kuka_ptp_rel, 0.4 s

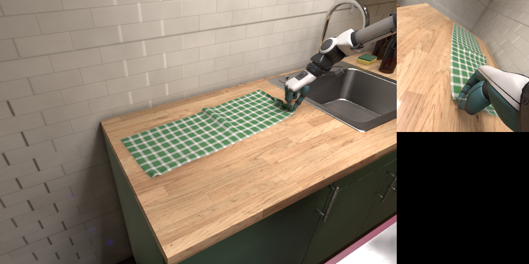R joints 43 40 43 101 16 42 -93, 843 -119 28, 1 0 -100, 32 95 0, 0, tips 14 39 123, 18 55 124, 6 45 63, -10 44 56. Camera 214 649 555, 72 -40 -57, -49 -87 0

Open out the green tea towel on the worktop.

PTP_REL {A1 6.25, A2 -3.13, A3 2.53, A4 7.24, A5 2.52, A6 -2.37, A7 -3.36}
